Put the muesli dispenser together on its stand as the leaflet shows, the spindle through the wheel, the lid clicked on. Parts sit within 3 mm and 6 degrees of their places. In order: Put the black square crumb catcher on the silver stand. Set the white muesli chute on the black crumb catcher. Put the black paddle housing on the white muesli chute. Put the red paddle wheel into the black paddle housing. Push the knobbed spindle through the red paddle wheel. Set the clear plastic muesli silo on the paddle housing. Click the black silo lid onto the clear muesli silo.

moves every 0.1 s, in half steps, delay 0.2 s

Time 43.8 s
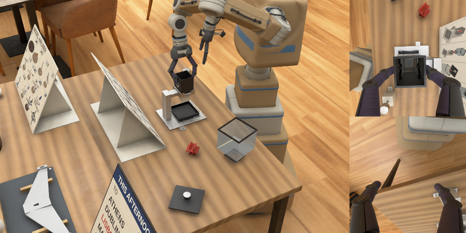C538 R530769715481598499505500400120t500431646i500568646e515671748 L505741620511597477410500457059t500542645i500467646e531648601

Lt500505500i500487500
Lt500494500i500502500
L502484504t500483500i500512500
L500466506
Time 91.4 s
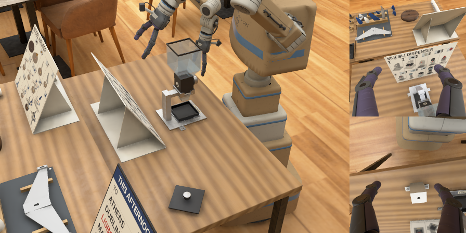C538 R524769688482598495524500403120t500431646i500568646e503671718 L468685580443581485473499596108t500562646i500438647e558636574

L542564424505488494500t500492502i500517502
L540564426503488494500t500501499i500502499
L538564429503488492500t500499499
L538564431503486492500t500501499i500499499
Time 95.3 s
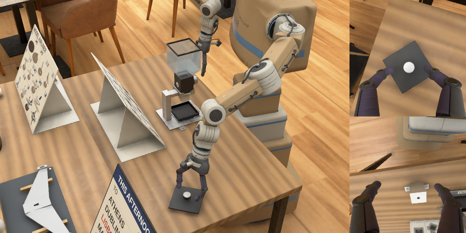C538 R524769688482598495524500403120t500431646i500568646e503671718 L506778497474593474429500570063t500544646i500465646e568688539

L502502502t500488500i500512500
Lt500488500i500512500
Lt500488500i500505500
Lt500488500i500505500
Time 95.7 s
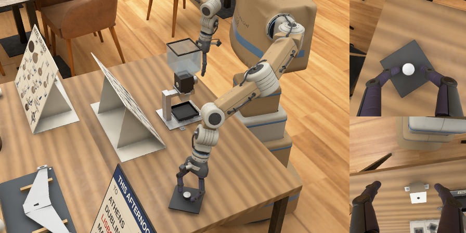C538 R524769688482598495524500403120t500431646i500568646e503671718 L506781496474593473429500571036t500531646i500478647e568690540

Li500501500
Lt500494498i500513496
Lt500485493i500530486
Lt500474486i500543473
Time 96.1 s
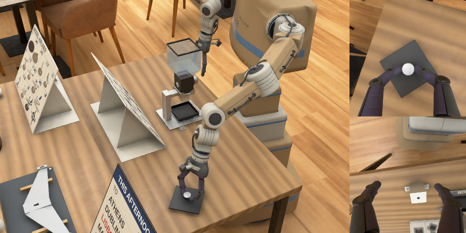C538 R524769688482598495524500403120t500431646i500568646e503671718 L506780496474593473429500571024t500521646i500481647e568690540

L502490504t500472485i500542473
L502470506500502500500t500470485
L503446510500504500500
L502416522500510500500i500542474
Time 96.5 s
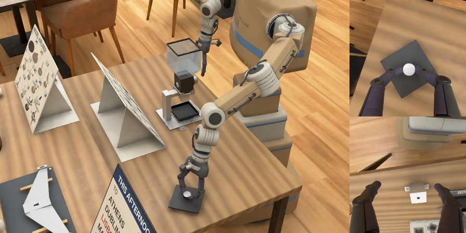C538 R524769687482598495524500403120t500431646i500568646e503671718 L506778496474593473430500571020t500521645i500484646e569688539

L505396536502514498500
L506392548502516498500
L504398554502518498500
L505400562502518498500
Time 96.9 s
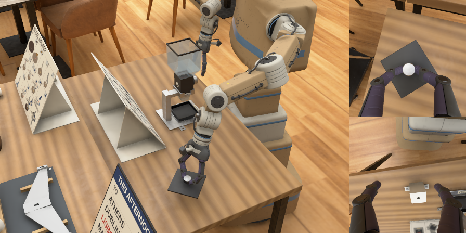C538 R524769688482598495524500403120t500431646i500568646e503671718 L506762502472593476435500576020t500521645i500484646e574680537

L506402568502518496500e516452505
L506406574502518496500e509452509
L506408578502518498500e503452512
L507412582502518498500
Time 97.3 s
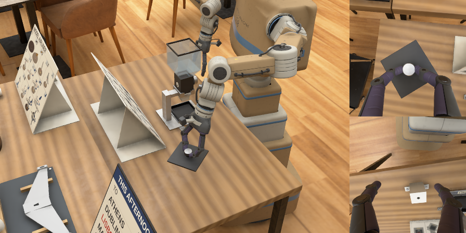C538 R524769688482598495524500403120t500431646i500568646e503671718 L507739516470593480447501585020t500521645i500484646e581667536

L507416584502518498500e499448518
L507420588502518498500e500438526
L508420592502518498500e500438528
L508424594502518498500e499440532
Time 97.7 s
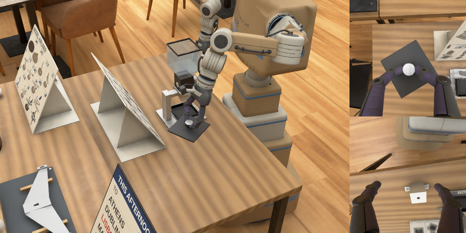C538 R524769687482598495524500403120t500431646i500568646e503671718 L508722533468593485459501591020t500521645i500484646e584656539

L508426596502518498500e497444534
L508430596502518498500e497446536
L508432600502518500500e499446540
L508436602502518500500e497450542
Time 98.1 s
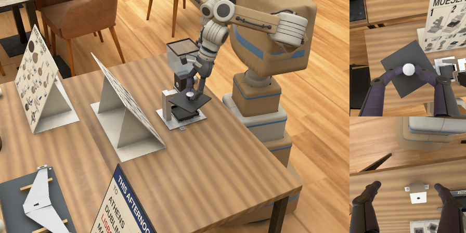C538 R524769688482598495524500403120t500431646i500568646e503671718 L510709550467594489469501595020t500521645i500484646e584647544

L509440604502518500500
L509442604502518500500
L509446608502518500500
L509452610502520500500t500472486i500542472
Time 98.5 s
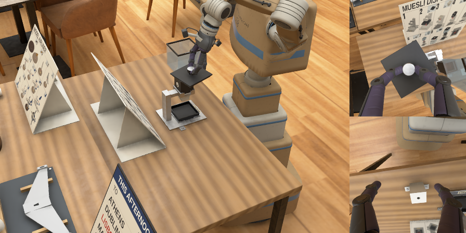C538 R524769688482598495524500403120t500431646i500568646e503671718 L511695574465593494484500599020t500521645i500484646e584635555

L509458612500520500500
L509470612500518502500e484470549
L509482614502518502500e482476548
L510504596502516502500e477488534
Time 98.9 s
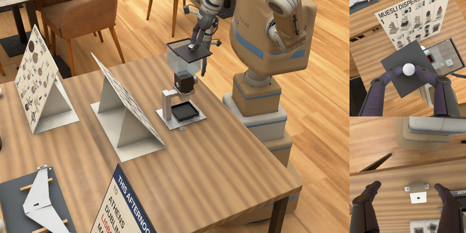C538 R524769688482598495524500403120t500431646i500568646e503671718 L513686597463593498497501600020t500521645i500484646e581627565

L508522576502514502500
L504520544
hold
hold
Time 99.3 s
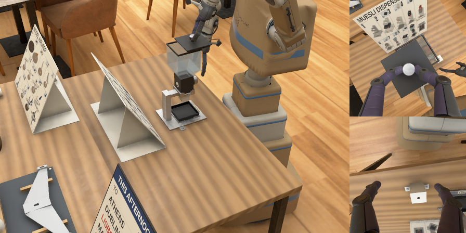C538 R524769688482598495524500403120t500431646i500568646e503671718 L514689612462593502506500600020t500521645i500484646e577626570

L504496502
hold
hold
L485498511498500496500
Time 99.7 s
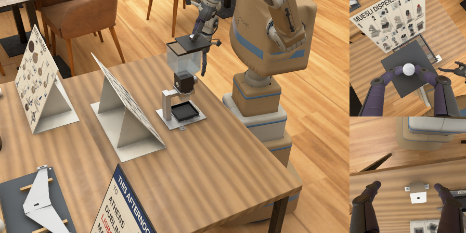C538 R524769688482598495524500403120t500431646i500568646e503671718 L514689613462593503506500600020t500521645i500484646e577626570

L472500522495500492500
L466502527495500492500
L470504525495500492500
L479506518
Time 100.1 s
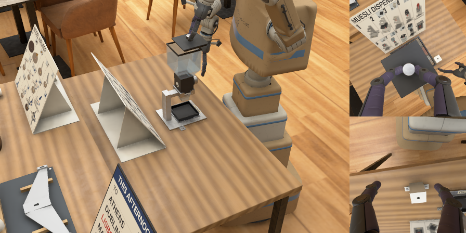C538 R524769688482598495524500403120t500431646i500568646e503671718 L509690616467594501506502600020t500521645i500484646e572625577

L487508511498500498500
L496508504
L500508502
L502508502
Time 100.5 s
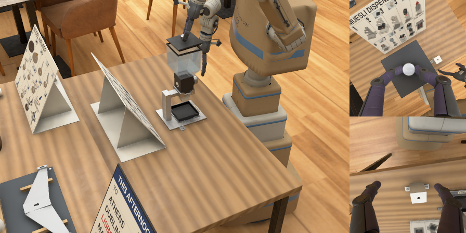C538 R524769688482598495524500403120t500431646i500568646e503671718 L505692618469595499506503600020t500521645i500484646e568626582

L502506502
L500502502
L498498502
L496498504
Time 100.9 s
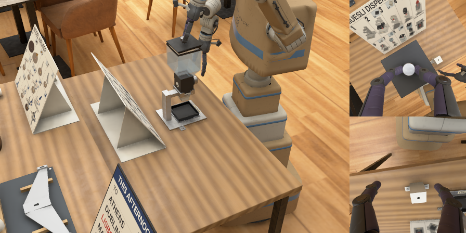C538 R524769688482598495524500403120t500431646i500568646e503671718 L505694619469595499506503600020t500521645i500484646e567626581

L496498504
L500500502500500504500
L504502500503500508500
L506504500505500510500
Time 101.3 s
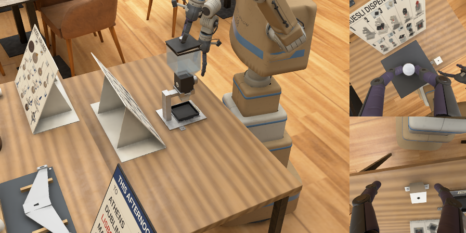C538 R524769688482598495524500403120t500431646i500568646e503671718 L504694619468595499506503600020t500521645i500484646e566627582

L508506499503500510500
L508504499503500508500
L508502501
L506500501500500500500
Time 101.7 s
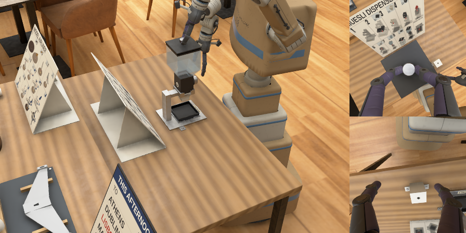C538 R524769688482598495524500403120t500431646i500568646e503671718 L505696619462592501506501600020t500521645i500484646e568628577

hold
hold
hold
hold
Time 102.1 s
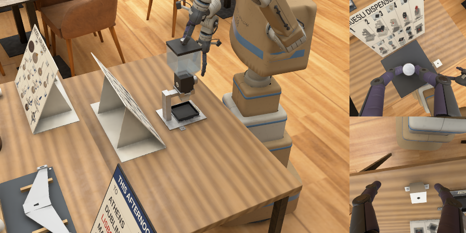C538 R524769688482598495524500403120t500431646i500568646e503671718 L505696619462592501506501600020t500521645i500484646e568628576

L504498500
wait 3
L502500502
L502504502
L504508500
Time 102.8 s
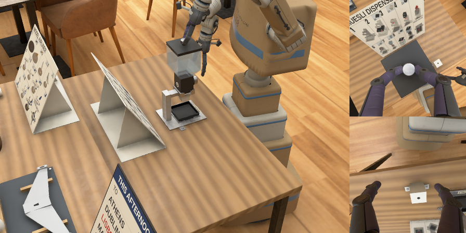C538 R524769688482598495524500403120t500431646i500568646e503671718 L505696618462592501506501600020t500521645i500484646e568628576

L504512500
L502516500
L502520500
hold
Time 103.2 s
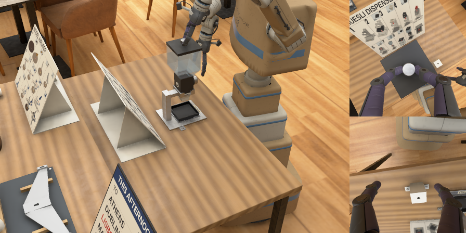C538 R524769688482598495524500403120t500431646i500568646e503671718 L505697619461592501506501600020t500521645i500484645e567628576

hold
L502498498500500498500
hold
hold
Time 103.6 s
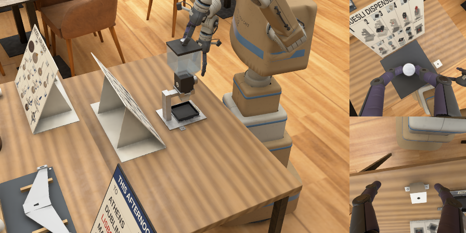C538 R524769688482598495524500403120t500431646i500568646e503671718 L505697618462592502506501600020t500521644i500485645e568628576

L504500502
hold
hold
Lt500485495i500523490
L504498500t500499500i500501500
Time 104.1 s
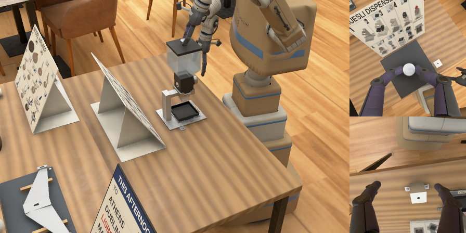C538 R524769688482598495524500403120t500431646i500568646e503671718 L505697618462592502506501600020t500522645i500485645e568628576

L504496500t500502500i500498500
L504492500t500504500i500496500
L508472501t500510500i500486500
L512446501t500518500i500480500
L518418501t500513501i500484501
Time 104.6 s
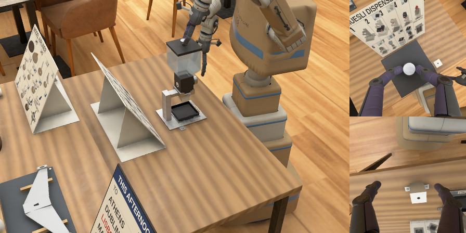C538 R524769688482598495524500403120t500431646i500568646e503671718 L506695618462592502506501600031t500527645i500480646e569627576

L520402500t500504500
L520404500t500498500e548462544
L516418501t500497500e546466546
L510448501
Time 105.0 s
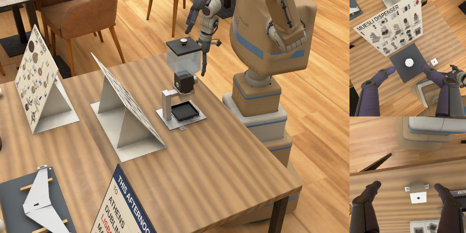C538 R524769688482598495524500403120t500431646i500568646e503671718 L510676618462592502506500600057t500538646i500464647e578621581

hold
hold
hold
L504498502
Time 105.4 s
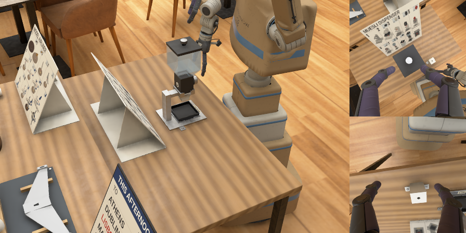C538 R524769688482598495524500403120t500431646i500568646e503671718 L510670618462592502506501600056t500536646i500464647e581618585

hold
hold
hold
hold
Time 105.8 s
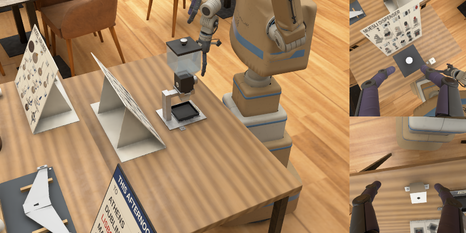C538 R524769688482598495524500403120t500431646i500568646e503671718 L511670618462592502506501600056t500536646i500464647e582618585

hold
hold
hold
hold
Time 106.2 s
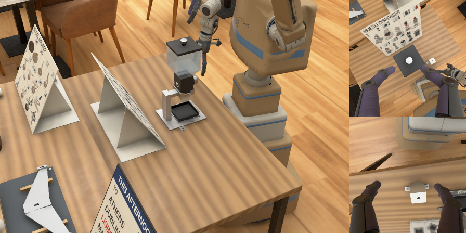C538 R524769688482598495524500403120t500431646i500568646e503671718 L511670618462592502506501600056t500536646i500464647e582618585

hold
hold
hold
hold
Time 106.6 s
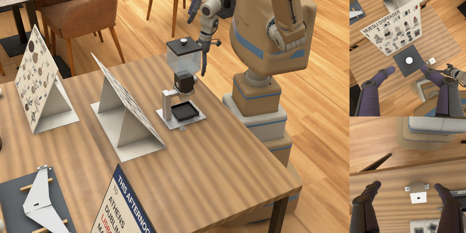C538 R524769688482598495524500403120t500431646i500568646e503671718 L511670618462592502506501600056t500536646i500464647e582618585

done
